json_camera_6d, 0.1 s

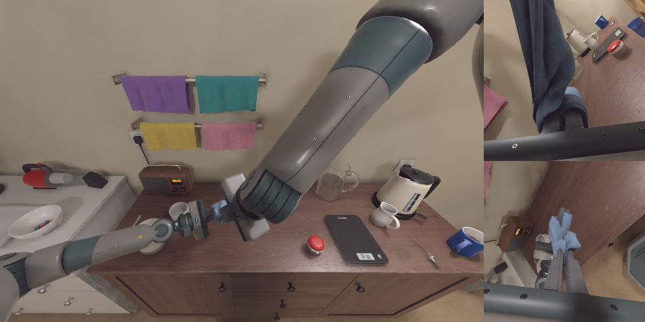R -45 154 461, -33 41 85, 43 87 -25, 7. L -30 182 637, 89 -18 41, 25 96 -13, 5. Base. Head 0 35. Camera 802, 0 -82 -57
{"right": {"position": [-0.045, 0.154, 0.461], "rotation": [0.838, -0.283, 0.466, 0.432, 0.866, -0.251], "gripper": 0.007}, "left": {"position": [-0.030, 0.182, 0.637], "rotation": [0.372, -0.218, -0.902, 0.253, 0.959, -0.127], "gripper": 0.005}, "base": [0.000, 0.000, 0.000], "head": [0.000, 0.610]}

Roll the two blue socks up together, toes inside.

{"right": {"position": [-0.042, 0.162, 0.469], "rotation": [0.838, -0.284, 0.466, 0.442, 0.855, -0.273], "gripper": 0.006}, "left": {"position": [-0.029, 0.182, 0.637], "rotation": [0.306, -0.427, -0.851, 0.326, 0.887, -0.327], "gripper": 0.005}, "base": [0.000, 0.000, 0.000], "head": [-0.002, 0.610]}
